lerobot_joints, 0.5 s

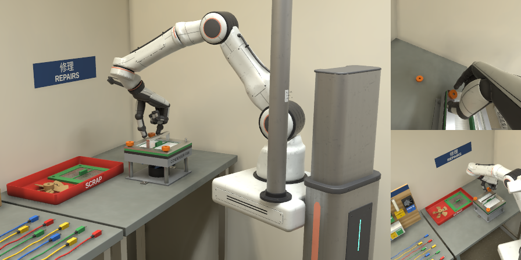R joints -21 32 85 -64 94 93, 652 84 147, 1 0 -100, 3 -100 0, 24, tips 22 35 176, 22 100 178, 9 61 102, -14 57 88, -31 56 81. Torso joints 539. Base. Camera -953 1188 605, 75 -62 -23, -64 -77 0
{"j1.pos": -21.0, "j2.pos": 31.7, "j3.pos": 85.3, "j4.pos": -64.0, "j5.pos": 94.5, "j6.pos": 92.9, "grip.pos": 18, "thumb_x.pos": 22.2, "thumb_y.pos": 34.8, "thumb_z.pos": 176.0, "index_x.pos": 21.7, "index_y.pos": 99.9, "index_z.pos": 177.9, "middle_x.pos": 8.7, "middle_y.pos": 61.0, "middle_z.pos": 102.5, "ring_x.pos": -13.7, "ring_y.pos": 57.4, "ring_z.pos": 87.8, "little_x.pos": -31.0, "little_y.pos": 56.4, "little_z.pos": 80.7, "t1.pos": 539.3, "forward.pos": 0.0, "left.pos": 0.0, "turn_left.pos": 0.0}

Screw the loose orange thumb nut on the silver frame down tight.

{"j1.pos": -19.0, "j2.pos": 18.8, "j3.pos": 104.8, "j4.pos": -62.1, "j5.pos": 58.7, "j6.pos": 80.2, "grip.pos": 17, "thumb_x.pos": 21.2, "thumb_y.pos": 34.7, "thumb_z.pos": 177.0, "index_x.pos": 21.7, "index_y.pos": 98.0, "index_z.pos": 177.9, "middle_x.pos": 8.7, "middle_y.pos": 61.9, "middle_z.pos": 105.2, "ring_x.pos": -14.2, "ring_y.pos": 57.4, "ring_z.pos": 93.7, "little_x.pos": -30.1, "little_y.pos": 56.5, "little_z.pos": 83.8, "t1.pos": 539.3, "forward.pos": -0.1, "left.pos": 0.0, "turn_left.pos": 0.0}
